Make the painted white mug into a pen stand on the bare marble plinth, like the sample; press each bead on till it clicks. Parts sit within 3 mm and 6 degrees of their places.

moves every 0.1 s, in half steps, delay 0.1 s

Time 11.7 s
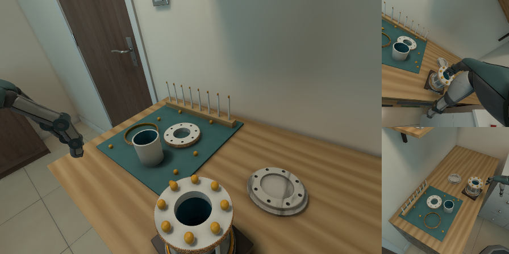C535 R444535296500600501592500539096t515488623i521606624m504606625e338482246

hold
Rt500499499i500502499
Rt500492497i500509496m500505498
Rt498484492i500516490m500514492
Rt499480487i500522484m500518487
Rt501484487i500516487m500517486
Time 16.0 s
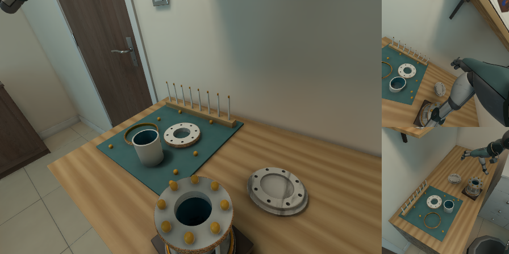C535 R464500336499600501583500556096t515464606i521630607m504630608e369446267

B532501523
B518501511
R499498496
hold
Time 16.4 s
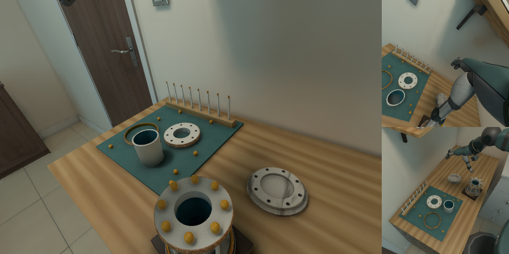C535 R470500353499600500579500562096t515464606i521630607m504630608e381446276

hold
hold
hold
hold
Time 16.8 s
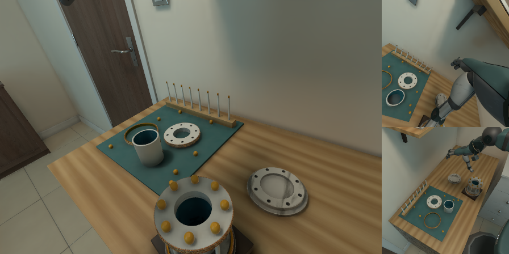C535 R470500353499600501579500561096t515464606i521630607m504630608e380446276

R492514518500496500500 B500500500
R486534541500490500500
R479552562500486500500
R471562574500484500500
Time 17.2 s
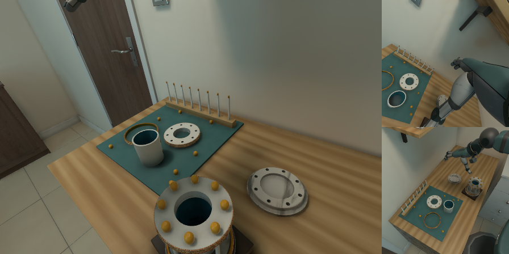C535 R469503357499600500577500564096t515464606i521630607m504630608e382446278

R465568580500482500500
R463572580500482500500
R458574575501484499500
R456576572501484499500
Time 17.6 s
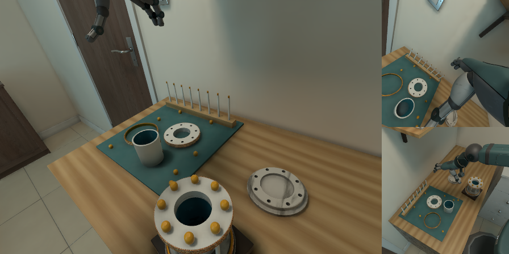C535 R462520375499600500567501574096t515464606i521630607m504630608e389448287

R453580567500484500500
R452584562500484500500
R452586557501486499500
R452588551503488500500
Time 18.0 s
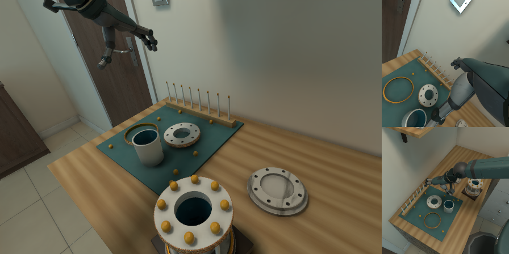C535 R454535387500600499558501581096t515464606i521630607m504630608e392450295

R455590543500488500500
R461590534500490500500
R470580523500492500500
R477566516
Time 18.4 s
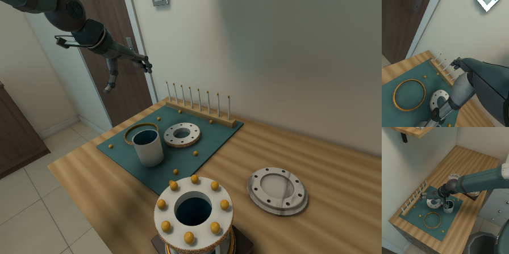C535 R444557397500600499550501586096t515464606i521630607m504630608e396456308

R483548511503496500500
R487532507
R494516503
R499506501500500500500
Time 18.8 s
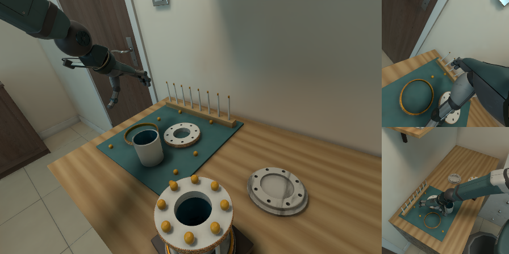C535 R441565399500600500548500588096t515464606i521630607m504630608e397458311

R500500500
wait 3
R500500500
R499502501
R499508501
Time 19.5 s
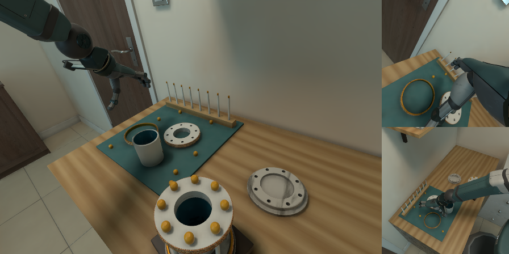C535 R441566399500600500548500588096t515464606i521630607m504630608e398458312

R499512501
R500512500
R500512500
R500514500
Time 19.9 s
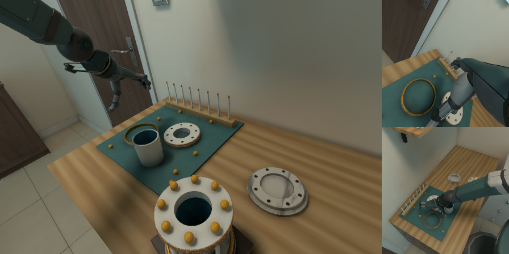C535 R441568399500600500548500588096t515464606i521630607m504630608e398459313

R497514500
R497512500500498500500
R499512501
R500512500
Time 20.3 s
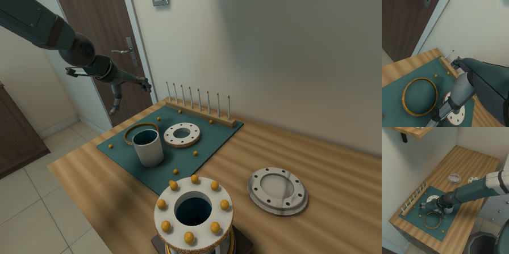C535 R441571399500600500548500588096t515464606i521630607m504630608e399460314

R500512500
R500512500
R499514501
R499514501
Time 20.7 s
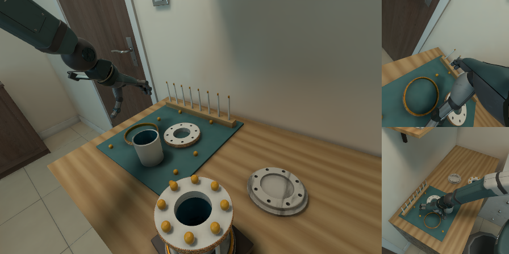C535 R440574400500600500547500588096t515464606i521630607m504630608e400461316

R500512500
R500512500
R500512500
R497516500
